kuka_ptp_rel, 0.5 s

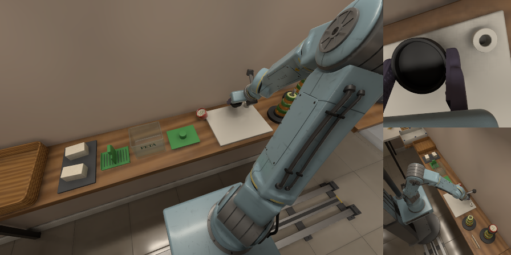R joints 64 22 34 125 21 9 126, 478 -236 71, 53 -5 -84, -9 -100 0, 56. Torso joints 471. Base. Camera 13 161 573, 60 -20 -78, -32 -95 0

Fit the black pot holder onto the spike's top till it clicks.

PTP_REL {A1 15.15, A2 -4.93, A3 4.47, A4 -8.35, A5 -6.42, A6 19.84, A7 -9.97}
GRIP(44.6)
